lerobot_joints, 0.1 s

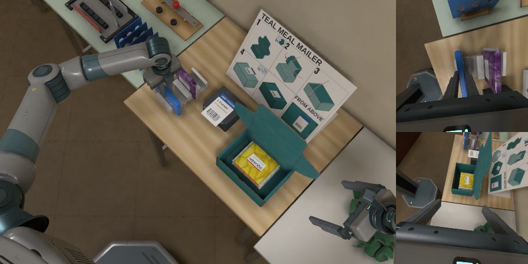R joints 108 48 -116 80 -47 67 -71, 683 -284 302, 0 50 -86, 100 -1 0, 128. L joints 58 45 -60 82 67 -93 -65, 661 377 88, 0 0 -100, 100 -9 0, 19. Torso joints 846. Base. Camera 291 -187 1333, 25 27 -93, 71 -70 -1
{"right_j1.pos": 107.8, "right_j2.pos": 48.1, "right_j3.pos": -116.3, "right_j4.pos": 79.7, "right_j5.pos": -47.2, "right_j6.pos": 67.3, "right_j7.pos": -70.5, "right_grip.pos": 100, "left_j1.pos": 58.0, "left_j2.pos": 45.2, "left_j3.pos": -59.8, "left_j4.pos": 82.5, "left_j5.pos": 67.4, "left_j6.pos": -92.9, "left_j7.pos": -64.6, "left_grip.pos": 15, "t1.pos": 846.0, "forward.pos": 0.0, "left.pos": 0.0, "turn_left.pos": 0.0}

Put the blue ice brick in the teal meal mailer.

{"right_j1.pos": 107.8, "right_j2.pos": 48.2, "right_j3.pos": -116.3, "right_j4.pos": 79.7, "right_j5.pos": -47.2, "right_j6.pos": 67.3, "right_j7.pos": -70.5, "right_grip.pos": 100, "left_j1.pos": 58.9, "left_j2.pos": 45.5, "left_j3.pos": -59.5, "left_j4.pos": 83.3, "left_j5.pos": 68.0, "left_j6.pos": -94.2, "left_j7.pos": -64.2, "left_grip.pos": 0, "t1.pos": 846.1, "forward.pos": 0.0, "left.pos": 0.1, "turn_left.pos": 0.0}
